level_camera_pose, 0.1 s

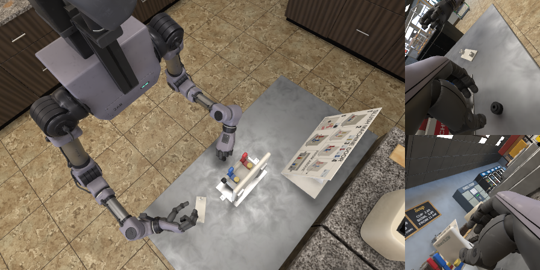R -122 966 119, 70 0 71, 69 -28 -67, 34, tips 15 22 124, 23 71 125, 5 71 125, -11 40 66, -27 38 59. L 31 1092 402, 14 97 -19, 49 10 87, 38, tips 15 -20 125, 23 -73 125, 5 -73 125, -11 -40 66, -27 -37 60. Base. Camera 2010, -7 91 42, 100 7 0
R470742280570500571569472433034t500500500i500500500m500500500r500500500l500500500 L508773350514597481549510587038t500500500i500500500m500500500r500500500l500500500 B500500500

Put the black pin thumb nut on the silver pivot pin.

R470742280570500571569472433035m500499500 L508773350507599493534505594038r500500499
